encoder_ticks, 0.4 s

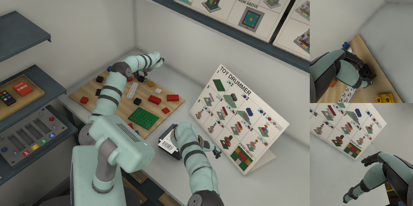R joints 144 32 -95 101 -114 89 -107, 461 85 186, 0 0 -100, 100 0 0, 81, tips 13 -10 103, 18 89 104, 3 90 105. L joints -53 130 8 55 -86 82 -95, 343 752 27, 1 -1 -100, 70 -72 1, 29, tips 13 -16 105, 18 -58 106, 3 -58 106. Torso joints 160. Base. Camera 134 -476 1140, 16 67 -73, 98 -22 1
3691,2415,969,3196,754,3059,829,81,13,-10,103,18,89,104,3,90,105,1449,3528,2135,2679,1067,2983,970,29,13,-16,105,18,-58,106,3,-58,106,160,0,0,2048

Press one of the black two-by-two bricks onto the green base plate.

3691,2416,969,3198,754,3059,830,81,13,-10,103,18,89,104,3,90,105,1541,3524,2080,2699,1036,3031,959,11,15,-41,97,17,-44,102,4,-51,103,160,0,0,2048
